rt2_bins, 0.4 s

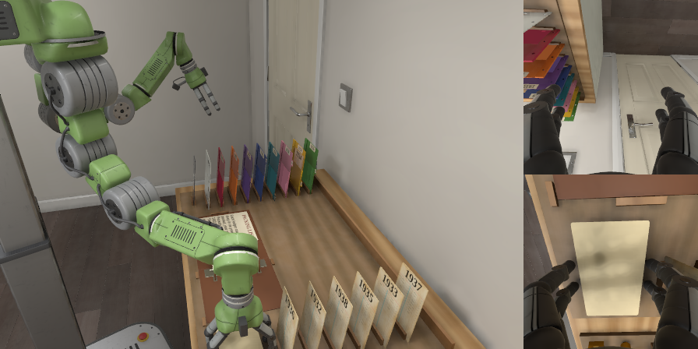R 210 -591 27, 0 0 -100, 94 -35 0, 101, tips 18 -59 147, 18 59 147, -18 59 147, -18 -59 147. L 585 222 288, 40 -14 -91, 34 94 0, 126, tips 18 79 144, 18 -79 144, -18 -79 144, -18 79 144. Base. Camera -48 -1060 719, 50 73 -46, 82 -57 -1

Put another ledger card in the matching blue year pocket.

0 128 128 128 128 128 128 81 128 136 128 128 121 128 128 122 128 128 135 128 128 128 128 128 128 128 0 128 128 128 128 128 128 128 128 128 128 128 128 128 128 128
